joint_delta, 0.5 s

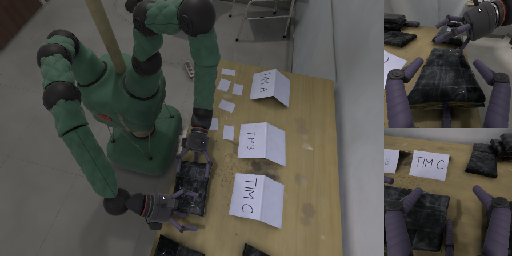R joints -39 77 10 42 60 46 45, 509 493 71, -15 88 -44, 77 38 50, 102. L joints 66 -8 45 119 116 67 32, 387 457 61, 97 7 -24, 19 -85 49, 102. Torso joints 10. Camera 587 511 825, -45 -12 -89, -25 97 0

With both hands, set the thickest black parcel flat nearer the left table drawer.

R500500500500500500501500 L503510506491500519496460
